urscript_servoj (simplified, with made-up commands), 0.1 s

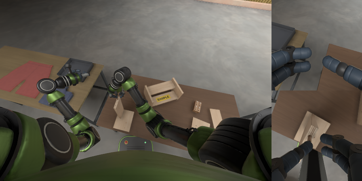R joints -40 19 107 36 -107 125, 421 128 370, 5 -4 -100, 35 -94 6, 12, tips 0 -15 146, 12 14 146, -12 14 146. L joints 38 5 127 68 -100 63, 550 369 483, 86 0 -51, 0 -100 0, 16, tips 0 17 130, 12 -16 130, -12 -16 130. Torso joints 824. Base. Head 0 60. Camera 100 2 1013, 50 0 -87, 0 -100 0
right: servoj([-0.6905, 0.3324, 1.8761, 0.6223, -1.8736, 2.1829])
right: rq_move(230)
right: set_thumb([0.000, -0.015, 0.146])
right: set_index([0.012, 0.014, 0.146])
right: set_middle([-0.012, 0.014, 0.146])
left: servoj([0.6703, 0.0950, 2.2149, 1.1908, -1.7507, 1.0965])
left: rq_move(223)
left: set_thumb([0.000, 0.017, 0.130])
left: set_index([0.012, -0.016, 0.130])
left: set_middle([-0.012, -0.016, 0.130])
set_torso([0.824])
set_base([0.000, 0.000, 0.0000])
set_head([0.0004, 1.0505])

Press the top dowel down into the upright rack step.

right: servoj([-0.6872, 0.3227, 1.8651, 0.6197, -1.8592, 2.1679])
right: set_thumb([0.000, -0.016, 0.145])
set_base([0.000, 0.000, 0.0006])
set_head([-0.0024, 1.0508])
